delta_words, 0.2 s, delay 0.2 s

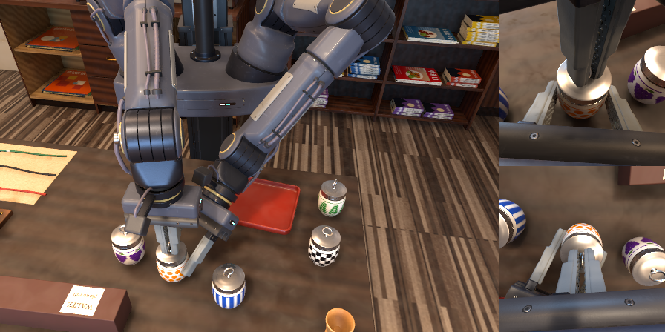R -120 512 411, 0 100 0, -100 0 7, 6. L -116 556 416, -52 56 -65, -78 0 62, 54. Camera 1371, 2 63 77, 100 -3 0

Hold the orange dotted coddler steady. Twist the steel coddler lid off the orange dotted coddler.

R left 1 away 1 ccw 45 close 6 L away 1 tipaway 0 close 10
